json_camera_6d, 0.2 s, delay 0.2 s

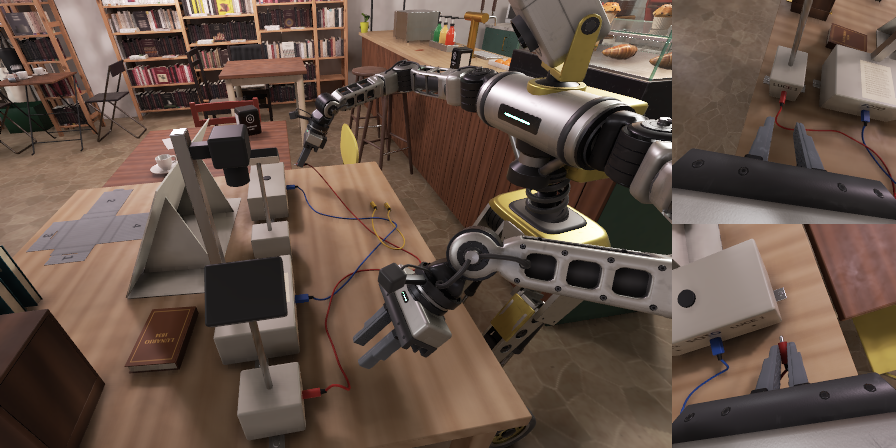R -119 -211 1154, -44 75 49, -6 -57 82, 11. L 43 180 491, -61 70 36, -15 -56 82, 28. Base. Camera 556, -3 -82 -57
{"right": {"position": [-0.119, -0.211, 1.154], "rotation": [-0.894, -0.332, -0.299, -0.064, -0.567, 0.821], "gripper": 0.011}, "left": {"position": [0.043, 0.180, 0.491], "rotation": [-0.774, -0.445, -0.450, -0.154, -0.558, 0.816], "gripper": 0.028}, "base": [0.000, 0.000, 0.000]}

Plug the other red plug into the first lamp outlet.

{"right": {"position": [-0.126, -0.209, 1.152], "rotation": [-0.884, -0.288, -0.367, -0.154, -0.563, 0.812], "gripper": 0.000}, "left": {"position": [0.043, 0.180, 0.491], "rotation": [-0.774, -0.445, -0.450, -0.154, -0.558, 0.816], "gripper": 0.028}, "base": [0.000, 0.000, 0.000]}
